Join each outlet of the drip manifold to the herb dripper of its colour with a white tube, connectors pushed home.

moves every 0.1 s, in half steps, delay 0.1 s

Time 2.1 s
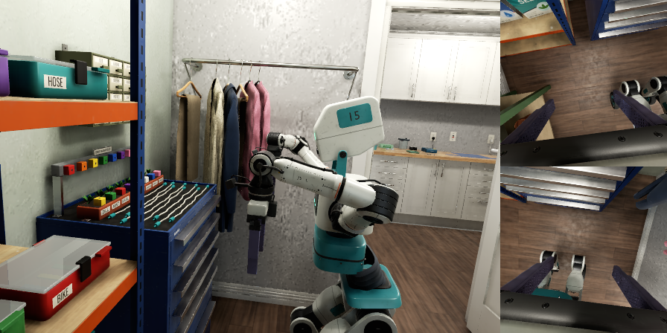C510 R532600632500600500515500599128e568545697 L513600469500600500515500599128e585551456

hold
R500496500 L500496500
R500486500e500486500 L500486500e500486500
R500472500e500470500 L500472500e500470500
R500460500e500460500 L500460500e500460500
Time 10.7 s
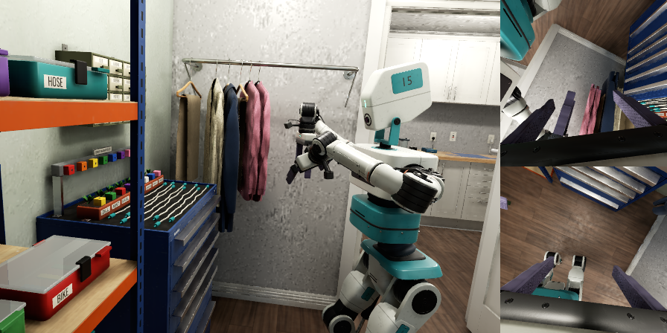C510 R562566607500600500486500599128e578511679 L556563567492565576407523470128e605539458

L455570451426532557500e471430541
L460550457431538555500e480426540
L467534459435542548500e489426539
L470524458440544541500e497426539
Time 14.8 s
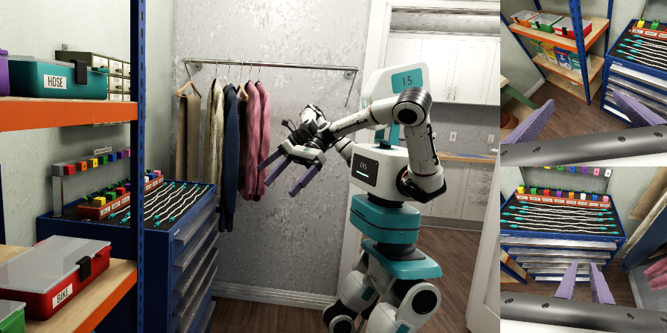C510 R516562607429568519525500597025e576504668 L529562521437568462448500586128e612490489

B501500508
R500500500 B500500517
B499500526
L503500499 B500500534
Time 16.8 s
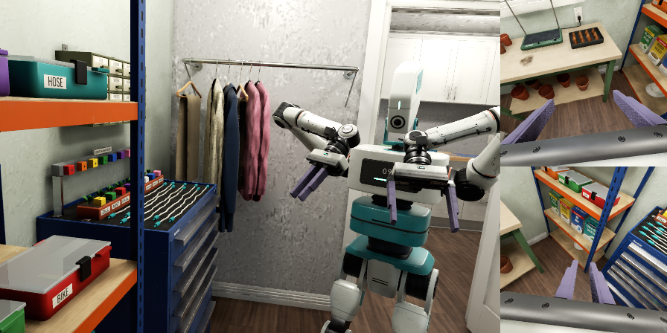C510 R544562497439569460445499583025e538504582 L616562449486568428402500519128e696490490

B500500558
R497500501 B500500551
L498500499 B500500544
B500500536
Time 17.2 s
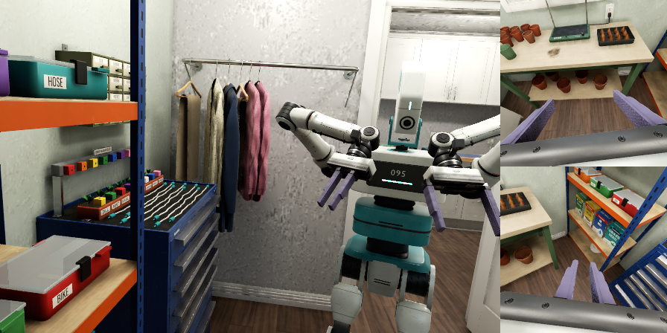C510 R562562478448568449430499571025e540504558 L643562445500568427400500499128e714490501

L497500501 B500500527
B500500518
R497500501 B500500510
L498500499 B501500502
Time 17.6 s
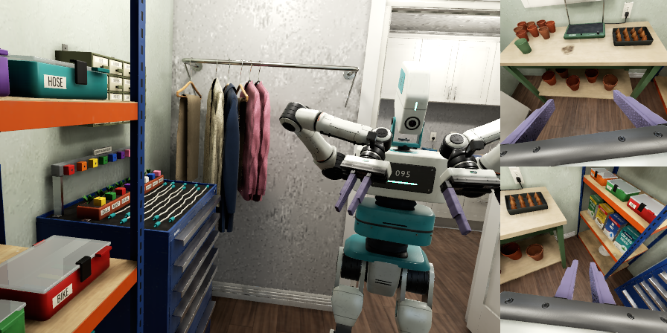C510 R570562471452568445424499565025e542504551 L653562445506568427400500492128e719490505

B503500494
R500500500 L498500499 B507500487
B511500481
B514500476
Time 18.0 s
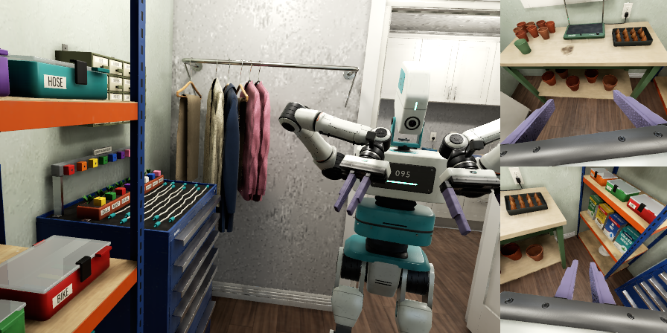C510 R568562472451568446425500567025e541504552 L650562443505568427400500493128e717490503

R498500499 B517499470
R497500501 L498500499 B521499464
B525499458
B528499452
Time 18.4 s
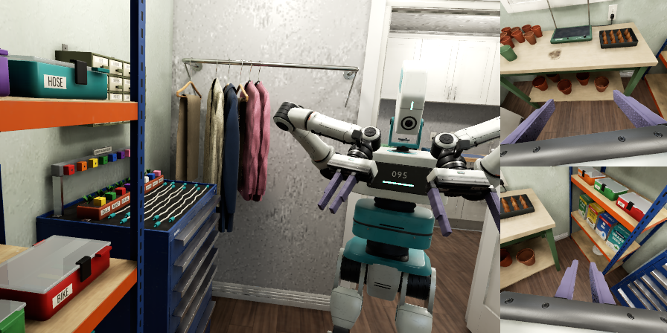C510 R555562473447568450432500573025e535504555 L635562437498568427400500502128e706490490

B530499447
B532498442
B535498438
L497500501 B538498434
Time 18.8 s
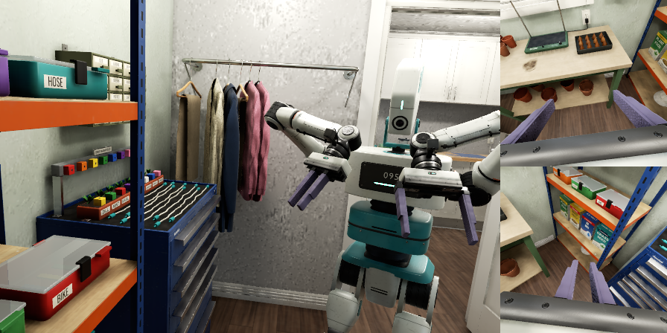C510 R531562479438568461446500584025e526504565 L603562429485568429402500520128e679490465

B540497430
R499500502 B542497427
B543497424
B545497421
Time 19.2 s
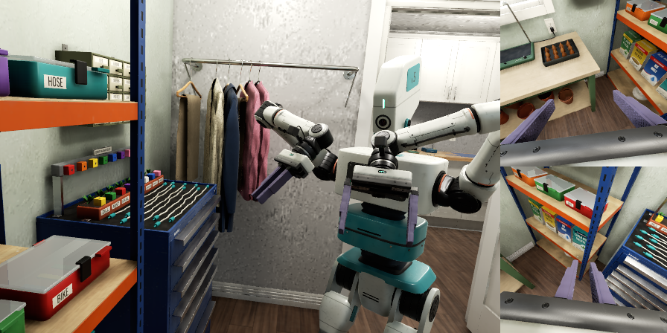C510 R507562489432568473463500593025e519504573 L568562427472568433408500538128e654490450

B546496419
R497502501500502500500 B547496418
B547496417
B548497416
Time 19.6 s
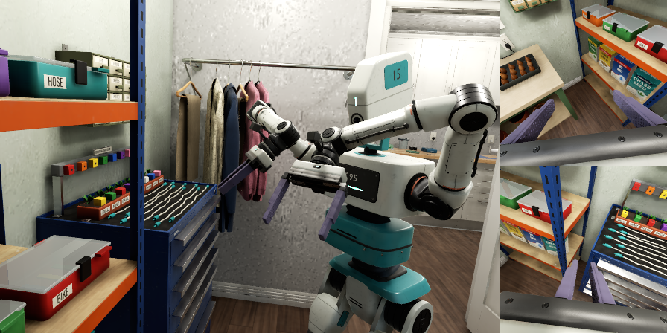C510 R477562512427568493491500600025e511504592 L519562435455568443422500562128e602490433

B548497416
R500500500 B548496416
B547496417
B546496418
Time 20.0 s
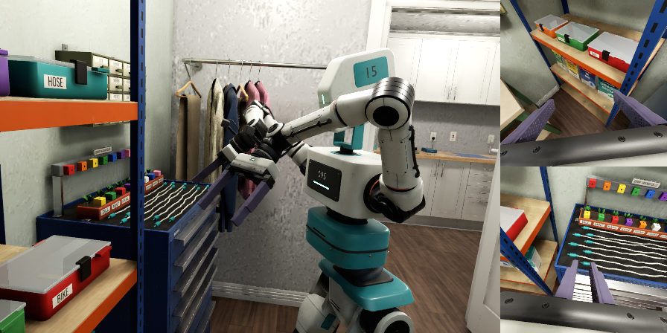C510 R456562540428568512516500599025e509504608 L476562455442568456440500580128e557490432

B545497420
B544497423
B543497425
B541497428
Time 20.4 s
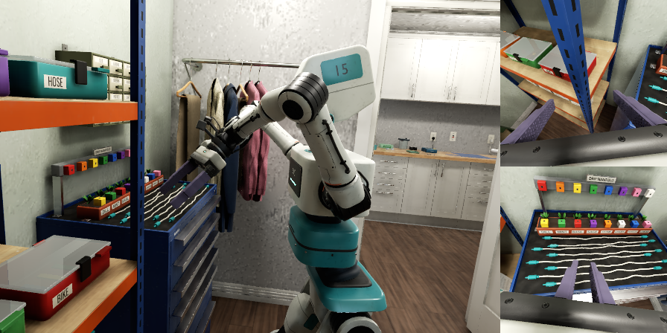C510 R443562570433568529540500592025e511504624 L443562483433568472461500592128e516490441

B539498432
B537498436
R501498498 B534498440
B532498444
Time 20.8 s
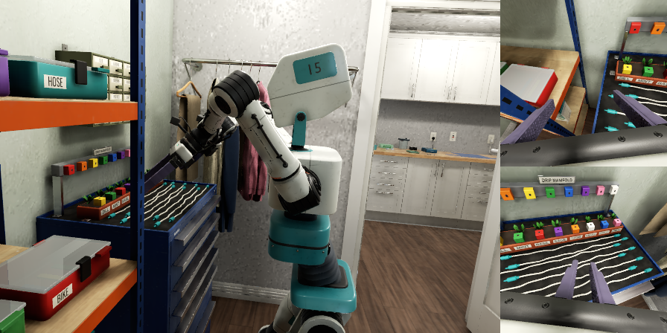C510 R439562595440568541556500583025e514504633 L422562509429568484479500598128e490490452

B529499449
B526499455
B522499461
R501500498 L501498498 B519499466
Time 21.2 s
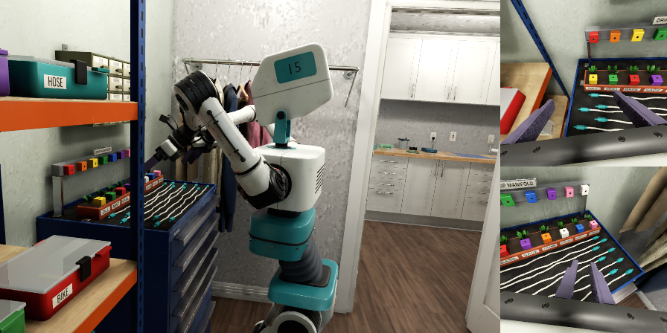C510 R438562616447569550568500573025e519504642 L408562534427568496495500600128e467490467

B516500472
B513500478
B509500484
L501500498 B505500490
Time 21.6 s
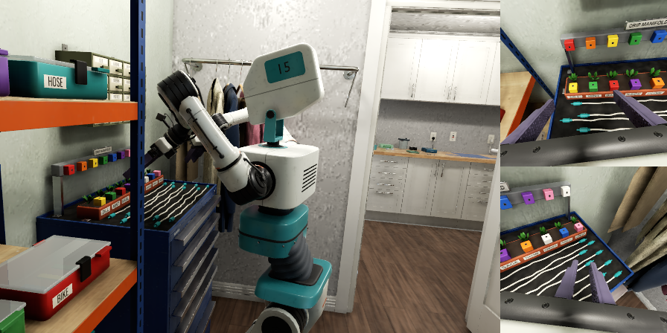C510 R439562629452568555575500566025e522504647 L402562550427568503504500600128e453490478

R501498498
R499498497
hold
R499500502500498500500
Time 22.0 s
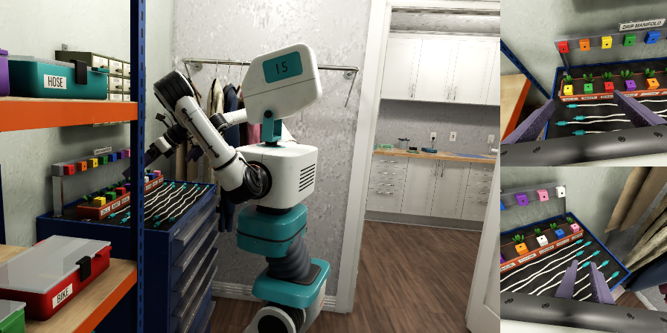C510 R440562630452568555576500565025e523504647 L402562552427568504505500600128e453490479

hold
hold
hold
R493504508500506500500 L501504485500486500500e492506510
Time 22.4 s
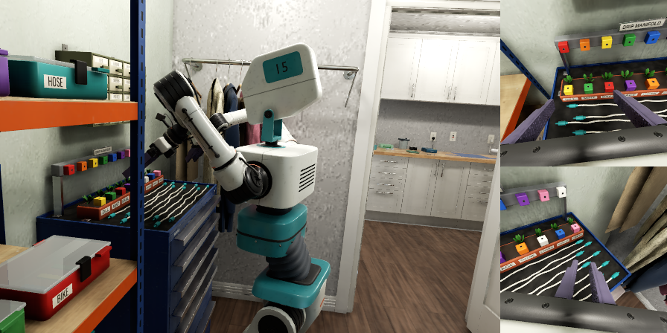C510 R440562631452568555575500566025e523504648 L402562552427568504505500600128e453490479

R483508520500514500500 L503510472500470500460e484510522
R477514526500520500500 L503516465501458498460e488506536
R473516529498524499500 L502516463501452498460
R470518532498528499500 L503518461500450500500
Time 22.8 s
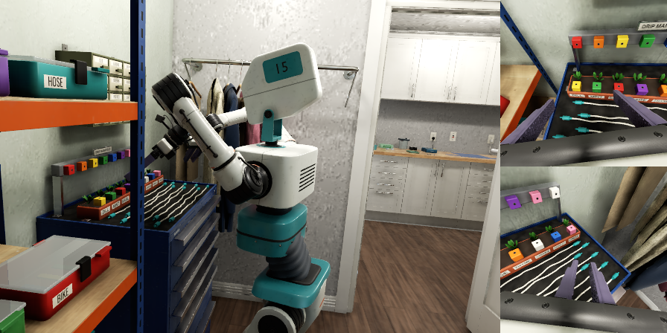C510 R436564635459569560582500557025e517506645 L402564546429569487481500598119e451492486

R465524535500530500500 L501520460500452500460
R461528535500532500500 L498524461501452498460
R459530535499534502500 L496526463501450498460
R461532533499534502500 L494528466500450500460
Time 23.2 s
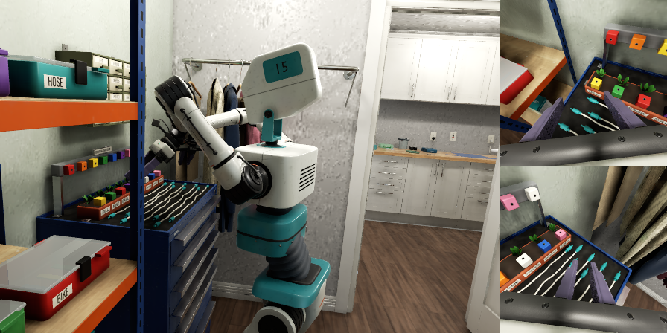C510 R428569642475570567593500536025e505510638 L402569537439570462446500584079e449494495

R461534529500534500500 L494528468500452500460
R462538525500534500500 L491532472503452499477e483526537
R463538521499532502500 L485534476503452499500
R466538518499528502500 L484536480500452500500
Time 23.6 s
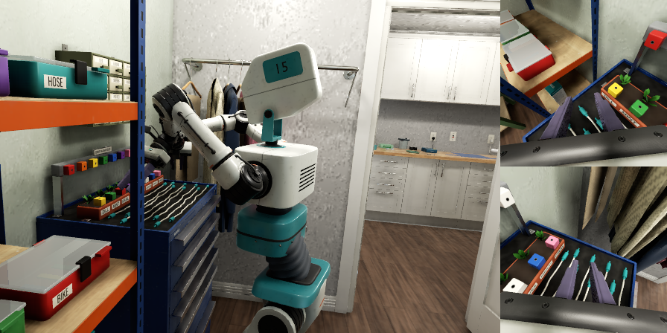C510 R420577649493570571600500510025e491520628 L400575531458570442419499558029e444500503

R470534513500526500500 L484536486500452500500
R474530508500522500500 L480536489500454500500
R479526506499516502500 L481534494503458499500
R485520506501508503500 L482530496502470501500
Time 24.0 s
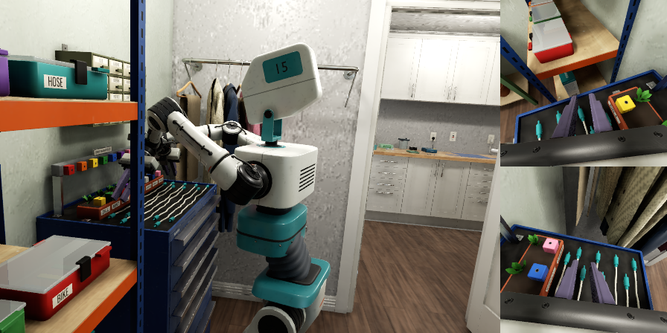C510 R414585651507571570600499491025e482532617 L396583528482570431403500526025e438512511

R489516503 L485524501500484500500
R493508502500500500500 L491514501500494500500
hold
hold
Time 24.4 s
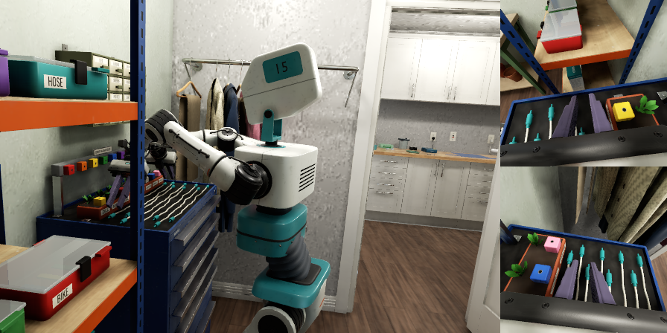C510 R412588652509571570599500488025e480535615 L394588528490571430401500514025e437517513

hold
R502500501
R506500500 L504500501 B502500501
R513500498500502500500 L511500497 B505500503
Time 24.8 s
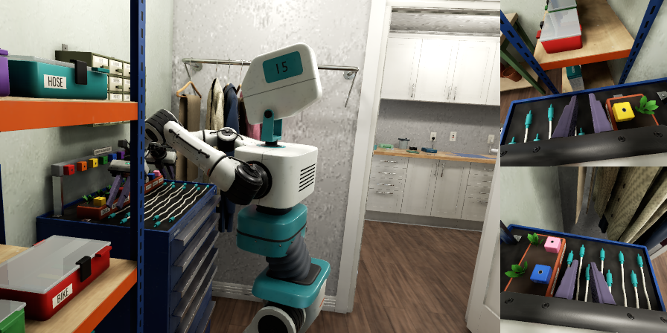C510 R412588652508571570599500488025e481534615 L394588528490571430401500514025e437516513

R518500496 L516500497 B509500505
R523500493 L518500496 B511500506
R527500496500502500500 L520500496500502500500 B512500506
R528502499 L522500499 B512500506
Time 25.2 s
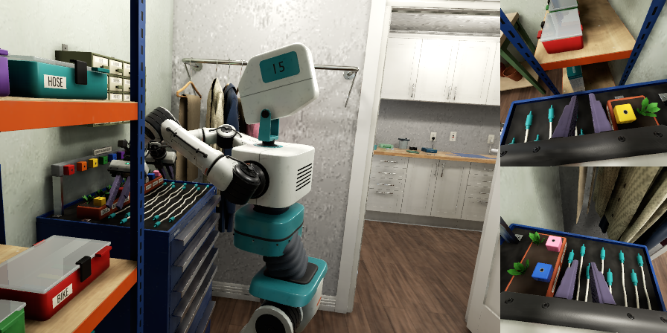C510 R411588651508571570599500489025e478530622 L394588526491571430401500513025e434514511

R525500500500502500500 L518500502500502500500 B511500506
R521500501 L512500502 B507500504
R514500503500502500500 L507500504 B503500502
R511498506 L504498508500502500500
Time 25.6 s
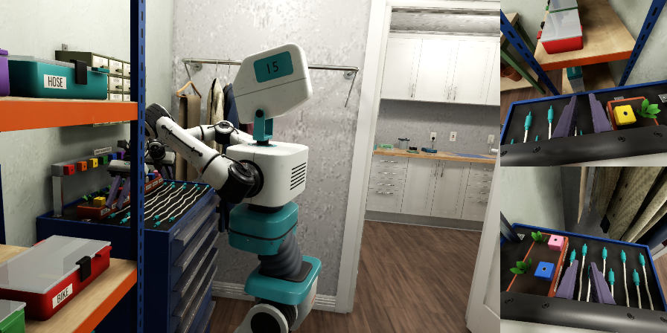C510 R411588651508570571599500489025e476528627 L394588526491571430401500513025e431512511

R506498506500502500500 L500500506
R504500506 L498500506
hold
hold
